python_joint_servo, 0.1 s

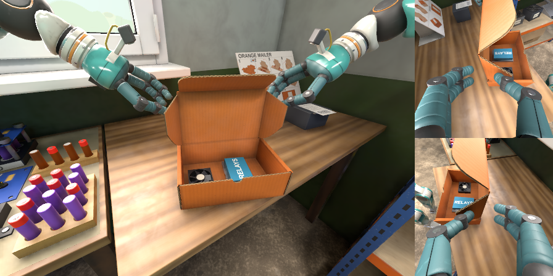R joints 74 57 -57 64 127 -71 -3, 586 -179 188, 0 75 -66, 97 15 17, 35, tips 0 -26 145, 12 26 146, -12 26 146. L joints 56 54 -37 97 92 -57 42, 542 100 190, 23 -71 -66, -97 -15 -17, 36, tips 0 27 145, 12 -26 147, -12 -26 147. Torso joints 458. Base. Head 0 31. Camera 197 0 307, 86 0 -51, 0 -100 0
right.servo_j([1.288, 0.987, -0.992, 1.109, 2.222, -1.236, -0.049])
right.gripper.move(0.035)
right.move_thumb(0.000, -0.026, 0.145)
right.move_index(0.012, 0.026, 0.146)
right.move_middle(-0.012, 0.026, 0.146)
left.servo_j([0.981, 0.948, -0.645, 1.700, 1.609, -0.992, 0.739])
left.gripper.move(0.036)
left.move_thumb(0.000, 0.027, 0.145)
left.move_index(0.012, -0.026, 0.147)
left.move_middle(-0.012, -0.026, 0.147)
torso.move(0.458)
base.move(0.000, 0.000, 0.000)
head.move(-0.002, 0.541)

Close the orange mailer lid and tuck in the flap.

right.servo_j([1.263, 0.999, -0.986, 1.226, 2.196, -1.155, 0.010])
right.move_thumb(0.000, -0.027, 0.145)
left.servo_j([1.001, 0.910, -0.675, 1.730, 1.534, -0.966, 0.812])
left.move_thumb(0.000, 0.026, 0.146)
left.move_middle(-0.012, -0.025, 0.147)
head.move(-0.003, 0.541)
